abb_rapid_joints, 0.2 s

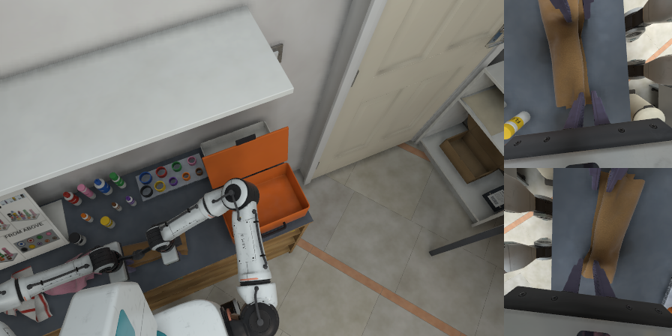R joints 97 16 -119 109 86 -63 3, 375 -47 28, 3 0 -100, 100 -2 3, 24. L joints 92 34 -116 116 77 -67 -6, 382 125 24, 5 -1 -100, -100 1 -5, 17. Torso joints 355. Base. Camera 63 -234 1281, 38 -15 -91, -38 -93 -1
T_ROB_R: MoveAbsJ [97.0,16.4,-119.0,108.6,85.7,-62.6,3.1], vmax, fine, tool0;
T_ROB_R: g_MoveTo 24.4;
T_ROB_L: MoveAbsJ [92.2,33.7,-115.6,115.8,77.3,-66.6,-6.0], vmax, fine, tool0;
T_ROB_L: g_MoveTo 17.5;
Set_torso [354.8];
Set_base [0.0,0.0,0.0];

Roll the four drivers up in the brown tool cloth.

T_ROB_R: MoveAbsJ [96.2,16.5,-119.5,107.9,85.0,-62.1,2.6], vmax, fine, tool0;
T_ROB_R: g_MoveTo 23.8;
T_ROB_L: MoveAbsJ [91.9,33.5,-115.9,115.2,76.4,-66.4,-5.9], vmax, fine, tool0;
T_ROB_L: g_MoveTo 13.5;
Set_base [-0.1,0.0,0.0];
